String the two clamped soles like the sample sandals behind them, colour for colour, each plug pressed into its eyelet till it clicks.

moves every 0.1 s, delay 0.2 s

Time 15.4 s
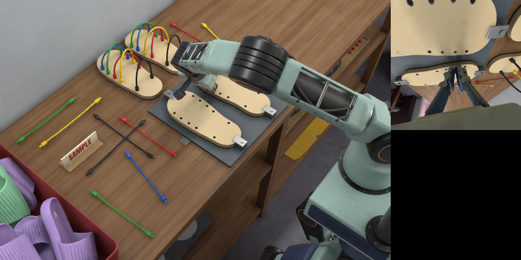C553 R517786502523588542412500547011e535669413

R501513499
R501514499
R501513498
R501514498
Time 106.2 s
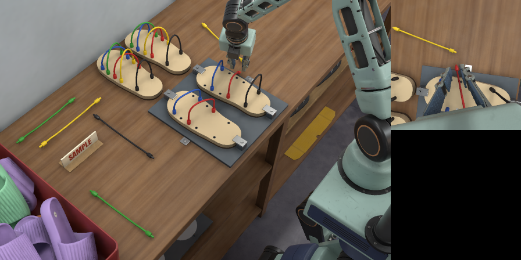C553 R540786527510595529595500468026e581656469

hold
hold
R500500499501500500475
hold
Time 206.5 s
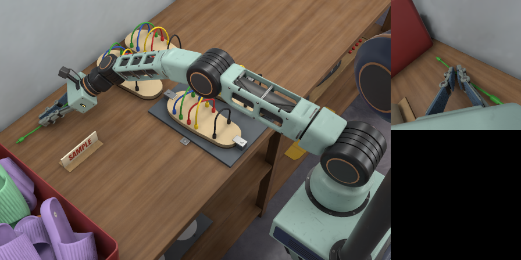C553 R394792480420558485481500598005e516711448

hold
hold
hold
hold
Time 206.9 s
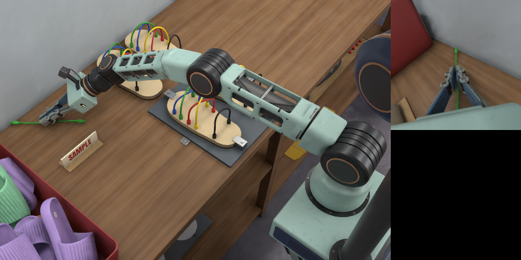C553 R394792480420558485481500598005e516711448

hold
hold
hold
hold
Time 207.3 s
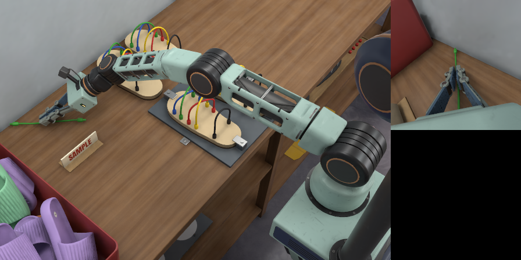C553 R394792480420558485481500598005e516711448

hold
R501485501
R502469500
R506452497499499499500
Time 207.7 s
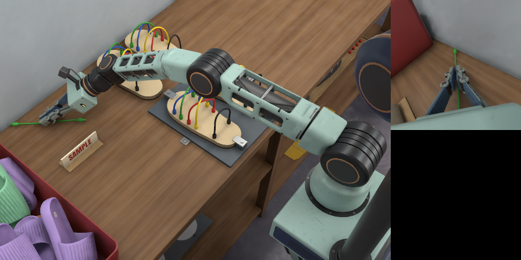C553 R394792480420558485481500598005e516711448

R513447492498498498500
R526450485495497497500
R538460478493495496500e519445493
R547475471493494496500
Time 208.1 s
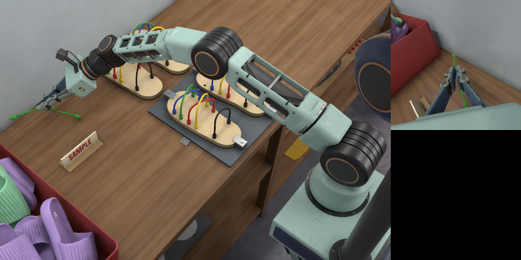C553 R398772477421559483480502598005e518694447

R552487467493495496500
R556494465495496497500
R557497464497497498500
R556499463500498500500
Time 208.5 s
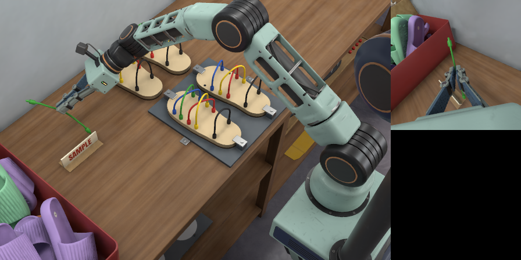C553 R419762465425560473474512596004e529671445

R556500462502499502500
R555501462504500503500e532469488
R553504463505501503500e525474485
R546516467505501503500e513486490
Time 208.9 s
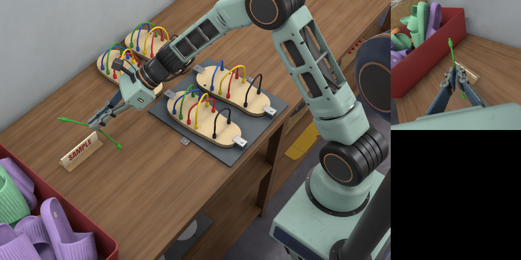C553 R443761449424560474474509596004e544654442

R538528474504501503500
R522543485503501502500
R508553495
R500550499
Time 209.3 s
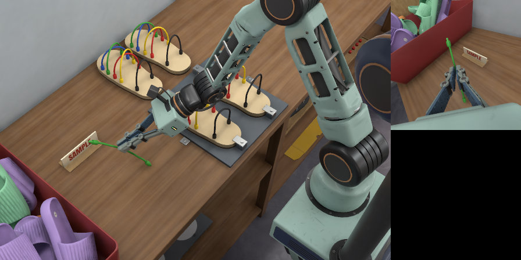C553 R461770437421558480476501597004e550648438

R500540501
R501528499
R501518500
R500509500
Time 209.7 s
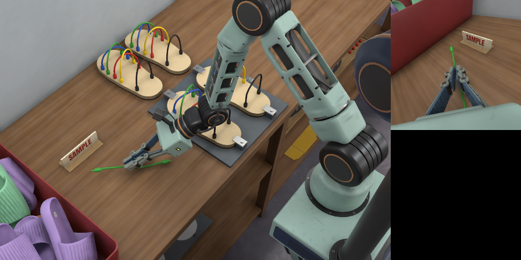C553 R462790436421558480476500597004e539663447

hold
hold
hold
hold
